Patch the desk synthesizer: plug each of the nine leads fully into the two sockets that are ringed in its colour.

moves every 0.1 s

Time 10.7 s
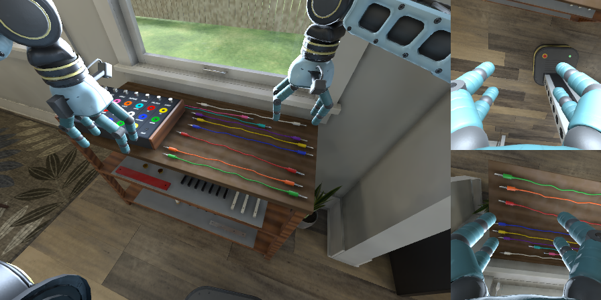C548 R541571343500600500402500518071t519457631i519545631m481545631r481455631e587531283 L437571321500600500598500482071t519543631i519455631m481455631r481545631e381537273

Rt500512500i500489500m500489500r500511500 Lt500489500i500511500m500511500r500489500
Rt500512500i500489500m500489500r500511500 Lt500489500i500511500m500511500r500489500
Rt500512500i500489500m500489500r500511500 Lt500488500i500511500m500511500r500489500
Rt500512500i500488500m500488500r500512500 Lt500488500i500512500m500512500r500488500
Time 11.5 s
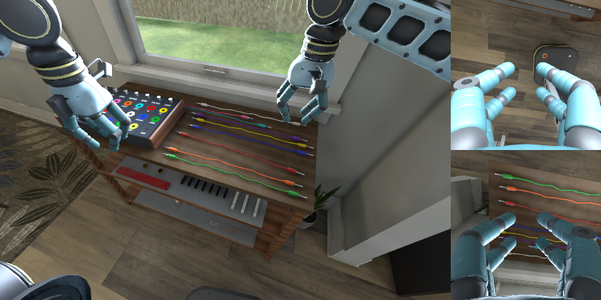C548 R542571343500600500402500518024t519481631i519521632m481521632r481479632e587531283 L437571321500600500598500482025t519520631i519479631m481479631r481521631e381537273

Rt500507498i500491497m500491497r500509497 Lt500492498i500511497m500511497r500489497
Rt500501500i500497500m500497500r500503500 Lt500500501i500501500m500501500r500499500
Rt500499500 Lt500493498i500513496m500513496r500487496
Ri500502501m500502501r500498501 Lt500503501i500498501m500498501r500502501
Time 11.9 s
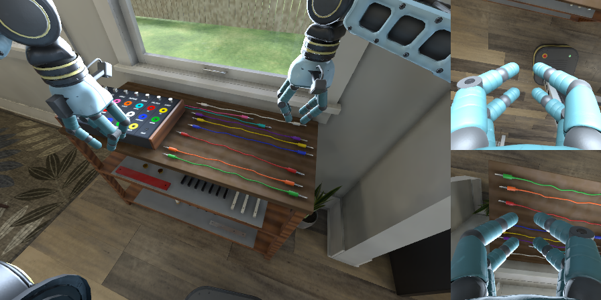C548 R542571343500600500402500518019t519482631i519518631m481518631r481482631e587531283 L437571321500600500598500482012t519515630i519486629m481486629r481514629e381537273

hold
L502500500501502501500r500506502
L504501505504505501500
L508502512508511503500
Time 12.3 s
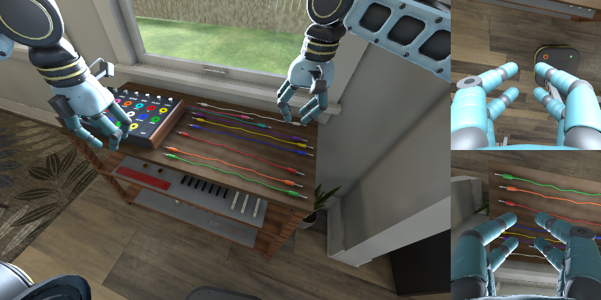C548 R542571343500600500402500518021t519481631i519519631m481519631r481481631e587531283 L437571322499600502598501479020t519518631i519482631m481482631r481518631e381537274

L511503520513518505500
L516504528517526507500e508487508
L521504535522535510500e510486510
L528502541526544514500e513483512
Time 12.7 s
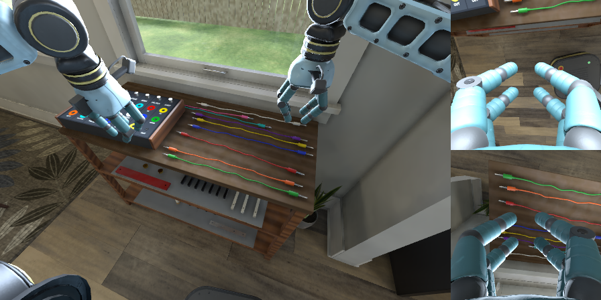C549 R542571343500600500402500518021t519481631i519519631m481519631r481481631e587531283 L442573332494597522587516453020t519518631i519482631m481482631r481518631e383534276

L537499546530554519500e514483514
L549495548534564524500e518481516
L565489548539574529500e521481518
L584481543544582533500e523482519
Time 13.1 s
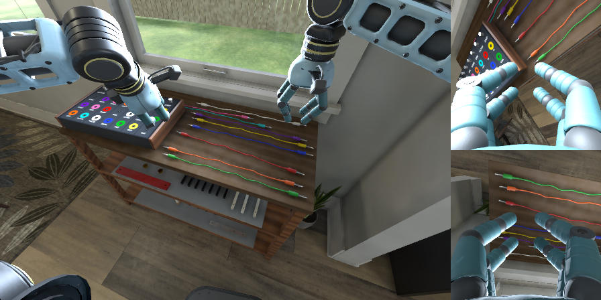C549 R541571343500600500402500518021t519481631i519519631m481519631r481481631e587531283 L458571349500581559529557423020t519518631i519482631m481482631r481518631e389527281

L601473532550587533500e523486518
L609465518553585528500e519491516
L607457502553580518500e513497513
L594449489549572508500e507503510
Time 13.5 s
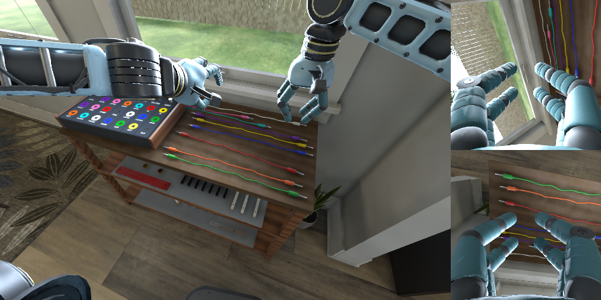C549 R541571343500600500402500518021t519481631i519519631m481519631r481481631e587531283 L493559357547546576454586476020t519518631i519482631m481482631r481519631e396523287

L576444480545564499500e501508507
L556442472540559494500
L537446465537556492500
L521455457535555495500e494514503
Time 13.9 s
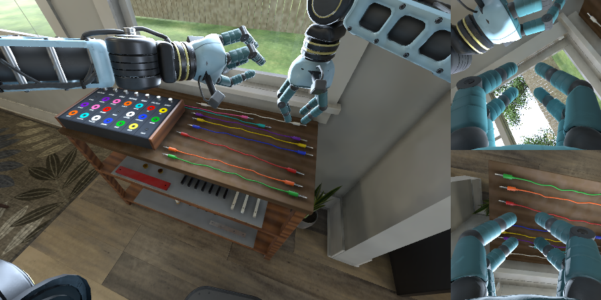C549 R541571343500600500402500518021t519481631i519519631m481519631r481481631e587531283 L513540347589515543465583543020t519518631i519482631m481482631r481519631e396524288

L507469448535554499500e496513504
L497487441536554507500e500508505
L488506437536555516500e504502506
L479524440536554527500e510495507
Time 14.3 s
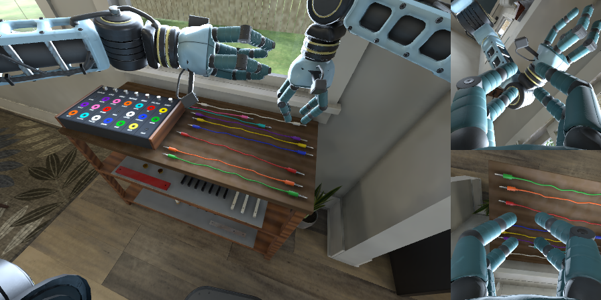C549 R541571342500600500402500518021t519481631i519519631m481519631r481481631e587531283 L513536328598517490499556583020t519518631i519482631m481482631r481519631e395527289

L469540450536550538500e516489508
L458549467535543547500e520484508
L450548487533534553500e523481508
L445538506531525554500e525479507
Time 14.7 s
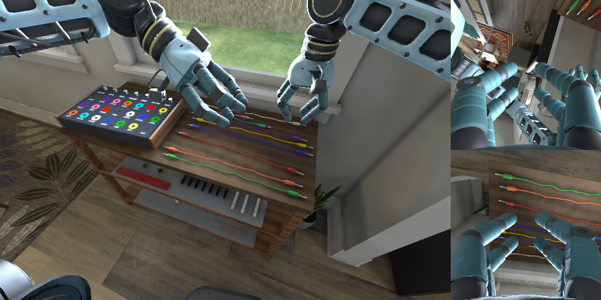C549 R541571342500600500402500518021t519481631i519519631m481519631r481481631e587531283 L499552317565568466521526594020t519518631i519482631m481482631r481519631e400523291

L443525519528516553500e525480506
L445511526526509549500e523482504
L450500528523504543500e521484503
L456492526521500537500e519486502
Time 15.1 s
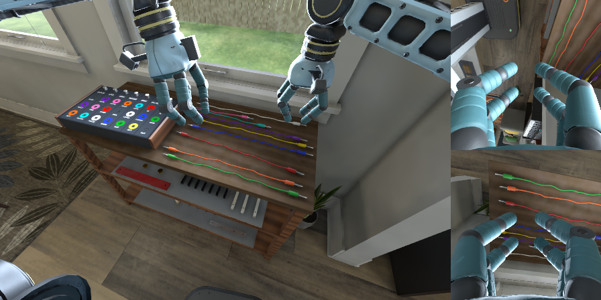C549 R541571342500600500402500518021t519481631i519519631m481519631r481481631e587531283 L481557325519597485522511597020t519518631i519482631m481482631r481519631e406517292

L464487522517498530500e516488501
L472486517514497524500e512491501
L481488511510497517500e509494501
L488492506
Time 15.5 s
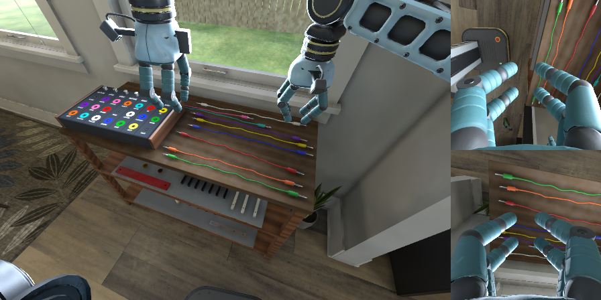C549 R541571342500600500402500518021t519481631i519519631m481519631r481481631e587531283 L471553331494600500518501598020t519518631i519482631m481482631r481519631e410514292

L494496502503499505500
hold
hold
hold
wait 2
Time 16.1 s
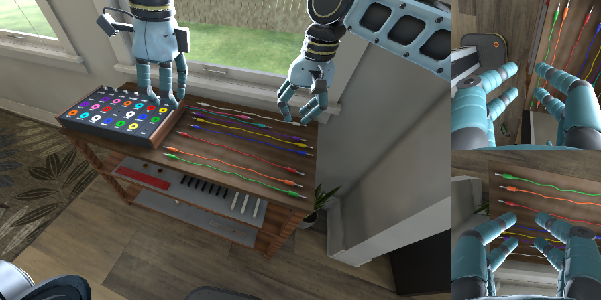C549 R541571342500600500402500518021t519481631i519519631m481519631r481481631e587531283 L470553332491600501518500598020t519518631i519482631m481482631r481519631e411514292

R499501501502501501500
R496502506506503501500
R491504512510505503500e501499499
R486505518515507504500e501498499
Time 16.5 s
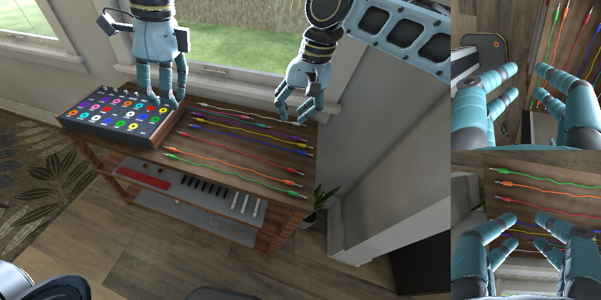C549 R540572345499600507402497521021t519481631i519519631m481519631r481481631e587531282 L470553332491600501518500598020t519518631i519482631m481482631r481519631e411514292

R480506523519509507500e503499498
R475506527523509510500e504499498
R468503530526509515500e505499497
R460500530529508519500e506499496
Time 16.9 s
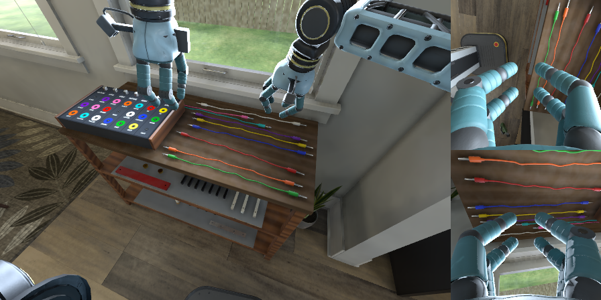C549 R531574355490594532406480528021t519481631i519519631m481519631r481481631e588530282 L470553332491600501518500598020t519518631i519482631m481482631r481519631e411513292

R451495526530506525500e507499496
R444490520529503530500e508499495
R444485514530500534500e511500494
R452483509531497536500e515502491
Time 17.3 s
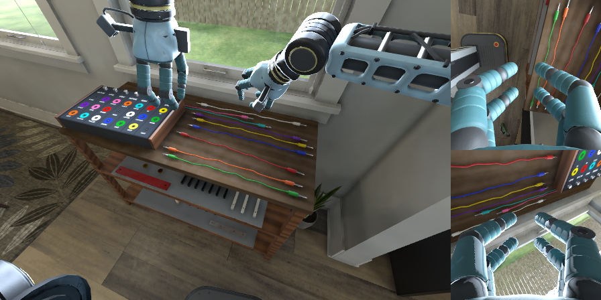C549 R514570364466572561419444520021t519481631i519519631m481519631r481481631e590530280 L470553332492600501518500598020t519518631i519482631m481482631r481519631e411514292

R462485503528493538500e518507491
R470482499522489544500e520516493
R479472496513484551500e523525494
R490465489505477553500e524532494
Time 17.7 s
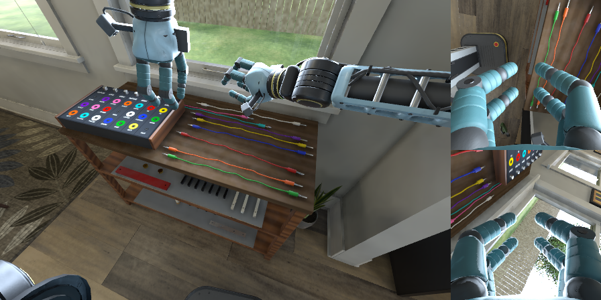C548 R503562365433530568456410496021t519481631i519519631m481519631r481481631e596533278 L470553332492600501518500598020t519518631i519482631m481482631r481519631e411514292

R499462475501468545500e523531492
R503463455504458528500e520523490
R501468431515449504500e515508489
R501479412531443479500e508488489
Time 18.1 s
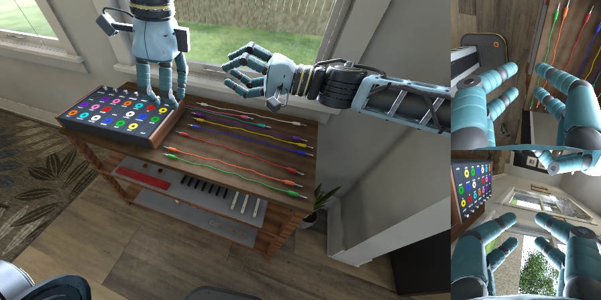C549 R502549350405503531488404476022t519481631i519519631m481519631r481481631e603540274 L470553332491600501518500598020t519518631i519482631m481482631r481519631e411514292

R508498405544441459500e501471488
R525517413549443447500e496461487
R546530430546447440500e494459485
R567531452539454437500e492460484
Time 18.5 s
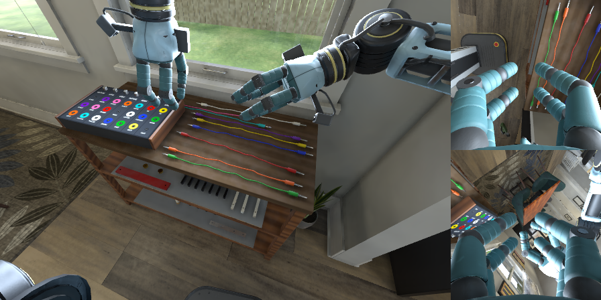C548 R510554322416553487476443422022t519481631i519519631m481519631r481481631e604530269 L470553332492600501518500598020t519518631i519482631m481482631r481519631e411514292

R582523471532463437500e492463483
R588511485525472440500e492467483
R587497493519480445500e492471484
R580487496515486451500e492475485
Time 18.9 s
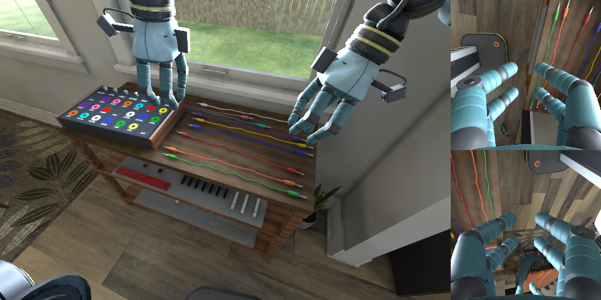C548 R538559317469594489480483404022t519481631i519519631m481519631r481481631e602519263 L470553332491600501518500598020t519518631i519482631m481482631r481519631e411514292

R568481497511491458500e493480487
R554480498508495466500e494484490
R539482498505498475500e495489494
R524488498503499485500
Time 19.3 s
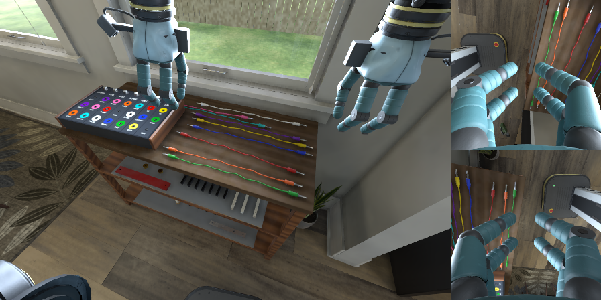C548 R556554316504600497482498402022t519481631i519519631m481519631r481481631e601514259 L470553332491600501518500598020t519518631i519482631m481482631r481519631e411514292

R512493498502500492500
hold
hold
hold
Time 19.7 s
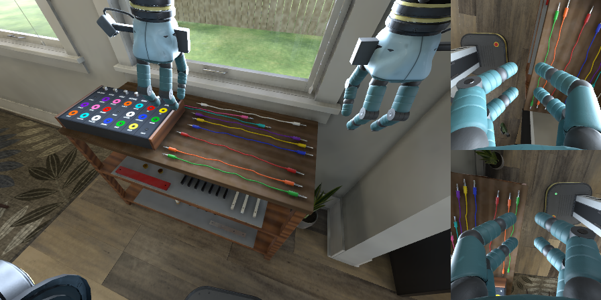C548 R558553316508600499482500402022t519481631i519519631m481519631r481481631e601513258 L470553332491600501518500598020t519518631i519482631m481482631r481519631e411514292

hold
hold
hold
R499500499
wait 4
B502506497
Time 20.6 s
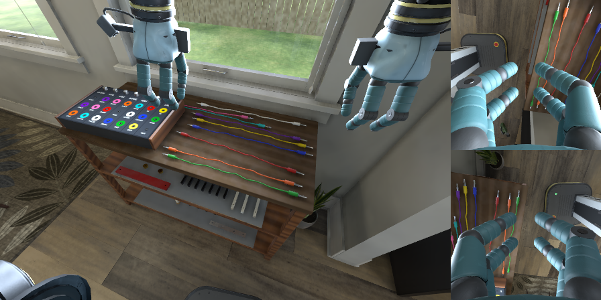C548 R558553316508600499482500402022t519481631i519519631m481519631r481481631e601513259 L470553332491600501518500598020t519518631i519482631m481482631r481519631e411514292

B507517490
L498500500 B513531481
B517543474
B521551470
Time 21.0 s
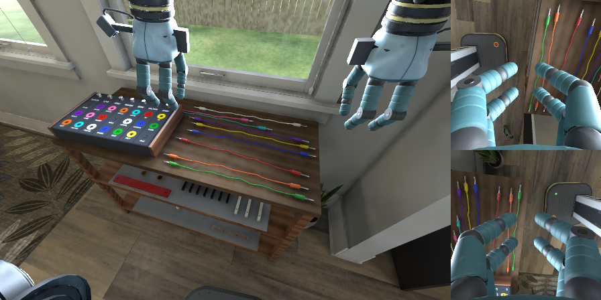C548 R558553317508600499482500402022t519481631i519519631m481519631r481481631e602513259 L470553333491600501518500598020t519518631i519482631m481482631r481519631e411514290

R496499500 B522554468
B522553468
B519547471
B515537477
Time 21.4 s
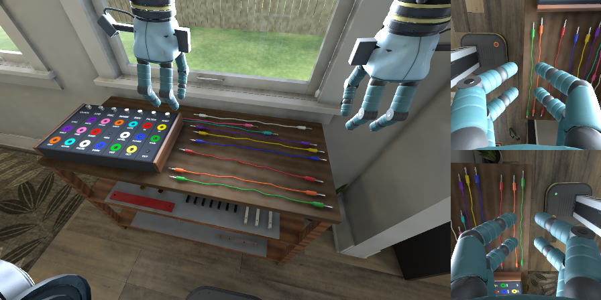C549 R558553316509600498482500402022t519481631i519519631m481519631r481481631e603513258 L471553332492600501518500598020t519518631i519482631m481482631r481519631e413513290

B510525485
B505511493
hold
hold
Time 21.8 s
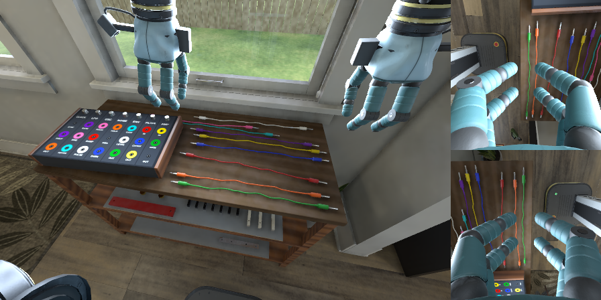C549 R558553316508600499482500402022t519481631i519519631m481519631r481481631e601513258 L471553332491600501518500598020t519518631i519482631m481482631r481519631e411513292

hold
hold
hold
hold
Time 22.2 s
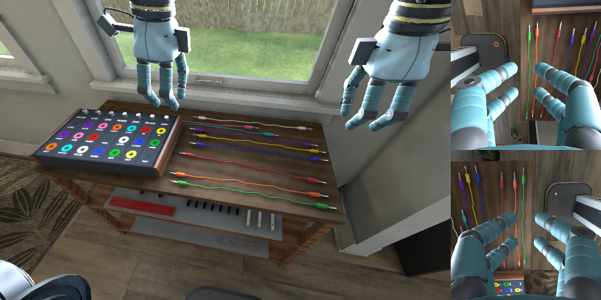C549 R558553316508600498482500402022t519481631i519519631m481519631r481481631e601513258 L471553332492600501518500598020t519518631i519482631m481482631r481519631e411514292

hold
hold
R500501498 L500501498
R500508499e499508501 L500508499e501508501
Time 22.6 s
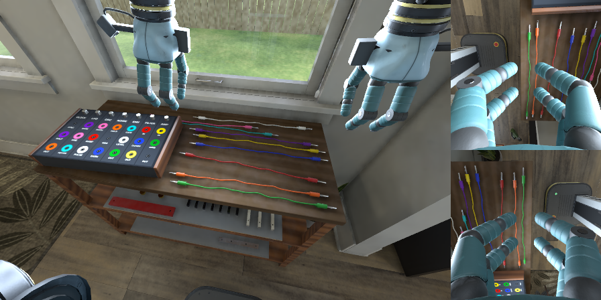C548 R558553316508600499482500402022t519481631i519519631m481519631r481481631e601513259 L470553332491600501518500598020t519518631i519482631m481482631r481519631e411514292

R499516499e499517501 L499516499e501517501
R500521499e499523501 L500521499e501523501
R500519499e499522501 L500520499e501521501
R500513499 L500513499e501514501
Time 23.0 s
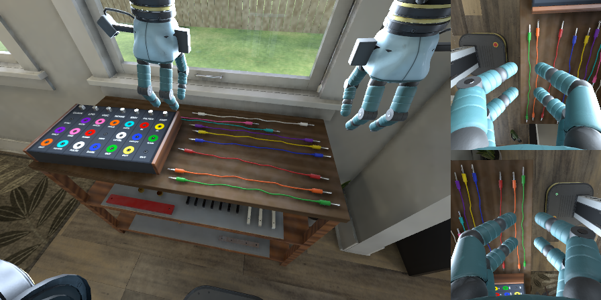C549 R558553316508600498482500402022t519481631i519519631m481519631r481481631e601512259 L471553332491600501518500598020t519518631i519482631m481482631r481519631e411513292

hold
hold
hold
hold
B503499500
